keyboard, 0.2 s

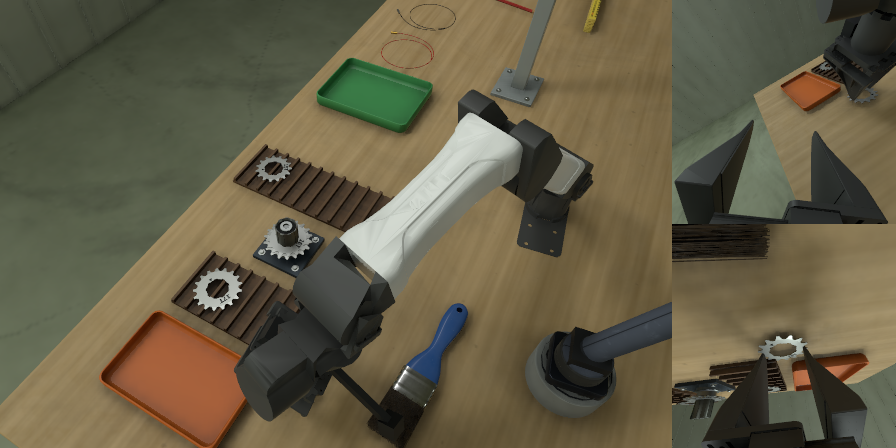R -53 647 239, -45 87 22, -42 1 -91, 48. L -89 557 31, -67 26 70, 70 55 46, 75. Camera 665, -1 79 61, 100 1 0

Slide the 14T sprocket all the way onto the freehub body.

R> d3 r16 s6 x3
